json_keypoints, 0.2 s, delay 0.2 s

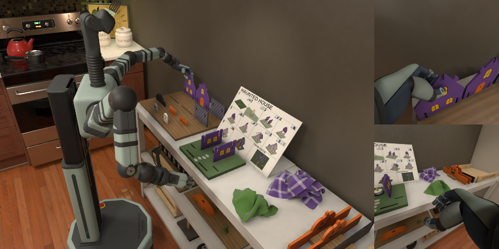R 400 -394 140, 30 64 -71, 91 -42 0, 34, tips 13 16 104, 18 62 105, 4 63 105, -10 64 103. L 546 559 140, 29 -64 -71, -91 -41 0, 8, tips 13 -31 103, 18 -50 104, 4 -53 105, -10 -55 102. Base. Camera 288 -1240 943, 12 83 -54, 99 -12 3
{"right": {"points": [364.3, -470.6, 224.7, 375.7, -382.4, 139.8, 424.4, -405.1, 139.7], "thumb": [13.0, 16.3, 103.9], "index": [18.2, 62.4, 105.0], "middle": [3.7, 62.9, 104.7], "ring": [-10.4, 63.5, 102.6]}, "left": {"points": [511.6, 636.1, 225.0, 533.6, 552.9, 140.1, 559.1, 564.5, 140.0], "thumb": [13.3, -30.8, 102.8], "index": [17.5, -49.9, 104.3], "middle": [3.5, -52.9, 105.0], "ring": [-10.3, -55.3, 102.2]}, "base": [0.0, 0.0, 0.000]}

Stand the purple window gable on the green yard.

{"right": {"points": [364.1, -470.4, 224.8, 375.4, -382.1, 139.9, 424.2, -404.9, 139.9], "thumb": [12.2, 17.0, 104.1], "middle": [3.7, 63.4, 104.7], "ring": [-10.4, 64.1, 102.5]}, "left": {"points": [511.2, 636.3, 225.1, 536.8, 554.9, 140.2, 555.1, 563.1, 140.2], "thumb": [14.6, -47.9, 99.4], "index": [17.8, -39.4, 101.8], "middle": [3.8, -39.6, 99.3], "ring": [-10.4, -55.3, 102.2]}, "base": [0.1, -0.1, 0.000]}
